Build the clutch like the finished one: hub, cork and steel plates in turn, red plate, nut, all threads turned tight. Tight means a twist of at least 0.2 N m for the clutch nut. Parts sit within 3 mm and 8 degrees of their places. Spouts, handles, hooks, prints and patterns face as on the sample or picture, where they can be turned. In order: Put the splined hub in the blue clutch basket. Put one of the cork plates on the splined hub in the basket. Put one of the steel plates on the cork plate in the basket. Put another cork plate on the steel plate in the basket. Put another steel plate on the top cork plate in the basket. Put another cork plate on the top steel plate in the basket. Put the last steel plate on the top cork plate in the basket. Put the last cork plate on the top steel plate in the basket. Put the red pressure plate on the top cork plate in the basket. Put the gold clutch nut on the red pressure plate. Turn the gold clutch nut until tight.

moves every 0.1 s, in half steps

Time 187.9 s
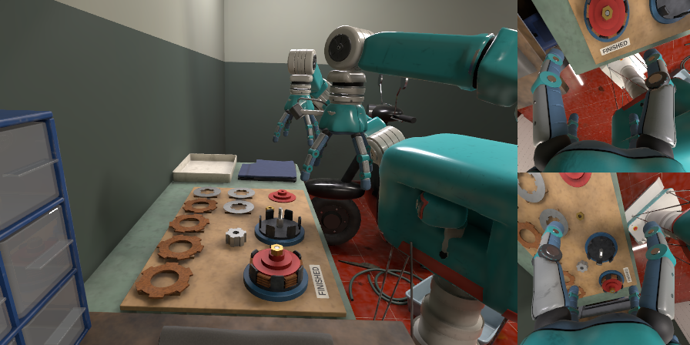C517 R531540475500600500540500409126t500427623i572500623m500572623r428500623e559513536 L538539386500600500460500591126t500573623i573500623m500427623r427500623e590499337

R502498501 L502498501
R503492499e493502500 L502490501e495504497
R504470498498498503500e486498500 L503474502e487504494
R504456498e481488500 L503460502e485496493
R502460501501500498500e479484499 L503458499e486488496
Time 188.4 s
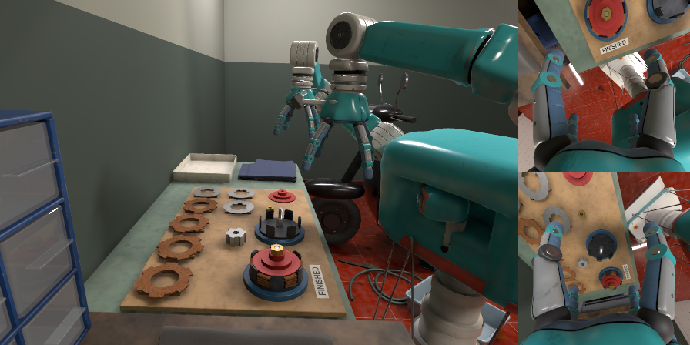C517 R531534475499600500541500409126t500427623i572500623m500572623r428500623e557511536 L539533386499600500459500591126t500573623i573500623m500427623r427500623e588499336

R500470500e478490498 L500464500e489490498
R497484501499500497500e476506497 L498480499e488502500
Re483514496 L500494500e491510499
hold
hold
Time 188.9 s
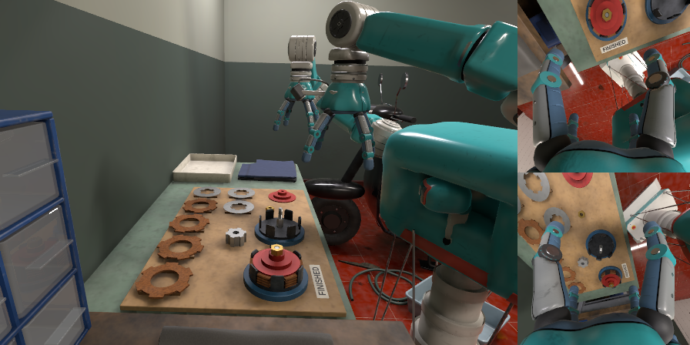C517 R531531476501600500541500409126t500427623i572500623m500572623r428500623e552512535 L538530386500600500459500591126t500573623i573500623m500427623r427500623e586499336

hold
R503498499
B505500506
B516500519
B527501535
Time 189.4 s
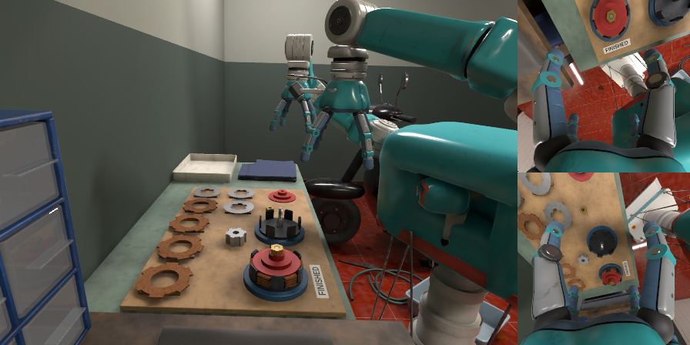C517 R526531471500600500543500410126t500427623i572500623m500572623r428500623e548512532 L536529381499600500457500590126t500573623i573500623m500427623r427500623e585498334

B530501540
B522501531
hold
hold
hold
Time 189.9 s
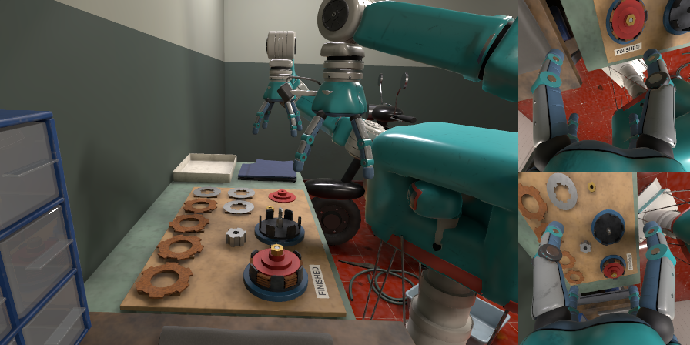C517 R515531460500600500550500413126t500427623i572500623m500572623r428500623e530512521 L532529372499600500450500587126t500573623i573500623m500427623r427500623e584498326

hold
hold
hold
hold
hold
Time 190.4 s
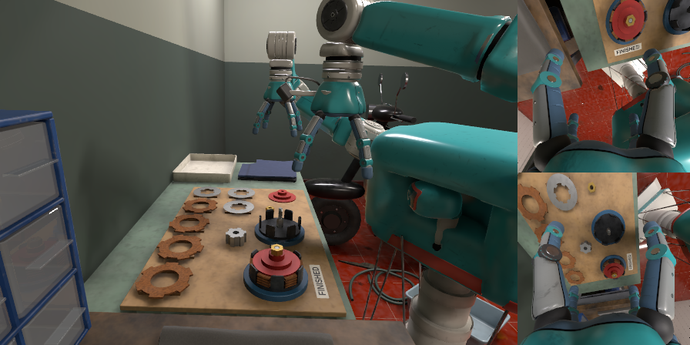C517 R515531460500600500549500413126t500427623i572500623m500572623r428500623e530512521 L532529372500600500451500587126t500573623i573500623m500427623r427500623e584498327

hold
hold
R498504499t500507500i494500500m500494500r506500500 L509496496 B500500500
R493516493t500512500i488500500m500488500r512500500 L518496490e515488481
R484534485500498500500t500511500i489500500m500489500r511500500 L531498477e527480465
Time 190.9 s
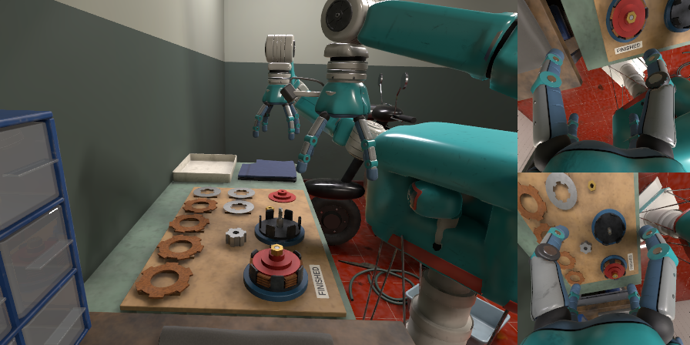C517 R514534459500600500549500413115t500436624i564500624m500564624r436500624e530512522 L534530370500600500451500587126t500573623i573500623m500427623r427500623e585498325

R473550478500496500500t500509499i490500499m500490499r510500499 L544498469
R463566472500492500500t500506500i490500500m500490500r510500500 L551498464
R457578468499490502500t500505500i489500500m500489500r511500500 L554496463
R455584466499490502500t500505500i495500500m500495500r505500500 L554496463
R456586465499490502500t500506500i496500500m500496500r504500500 L555498462
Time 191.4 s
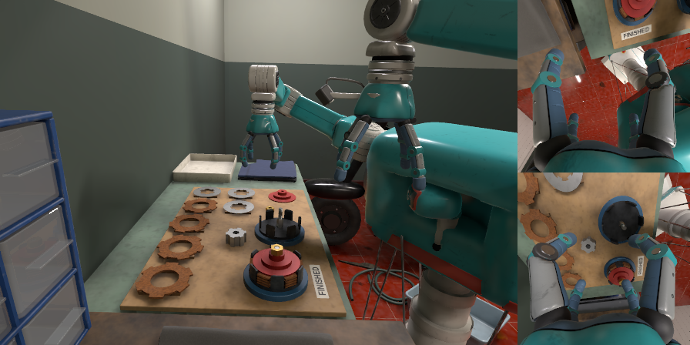C517 R503554451500600500556500417092t500446623i551500623m500551623r449500623e525517518 L547530360499600500451500587126t500573623i573500623m500427623r427500623e594495311

R456586465500490500500t500502500 L555498459
R456586465500490500500t500506501i484500499m500484499r516500499 L554496461
R457586468499488502500t500500499i498500500m500498500r502500500e469530471 L553496465
R458590469501488503500t500504500i495500500m500495500r505500500e470530469 L549498467
R467588474501490503500t500501500i506500500m500506500r494500500 L537498476
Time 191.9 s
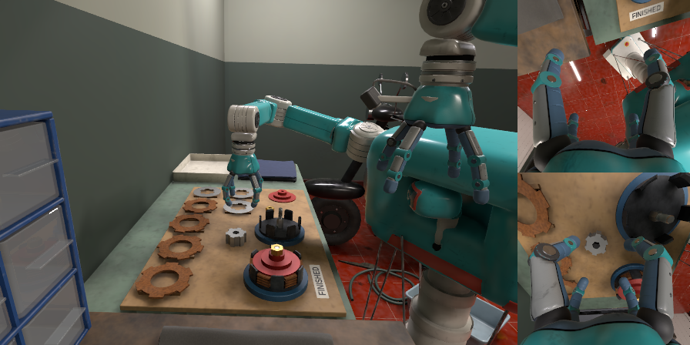C517 R491578441500600500564500423081t500450623i545500623m500545623r455500623e515525510 L561530351499600500451500587126t500573623i573500623m500427623r427500623e605496298

R475586479499494502500 L521498485
R486572489499496502500 L510496495
R494554494
R498532499
R502518501
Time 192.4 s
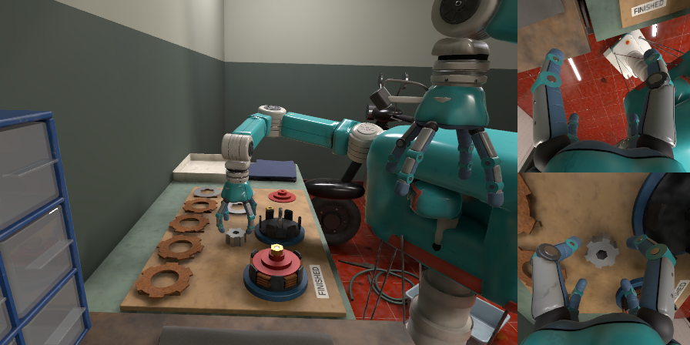C517 R487594439500600500566501425084t500451624i549500623m500549623r451500623e512533506 L562530349499600500451500587126t500573623i573500623m500427623r427500623e608496296

hold
hold
hold
hold
hold
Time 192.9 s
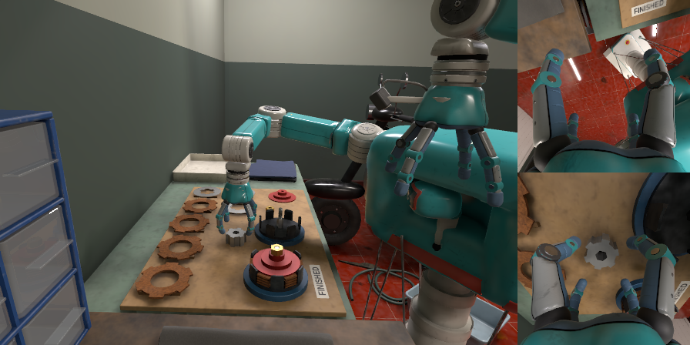C517 R488594439500600500566500425084t500451624i549500623m500549623r451500623e512533506 L562530349499600500451500587126t500573623i573500623m500427623r427500623e607496296

R500498500
hold
L503496502
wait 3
R501502503t500504500i496500500m500496500r504500500
R500510504t500505500i495500500m500495500r505500500
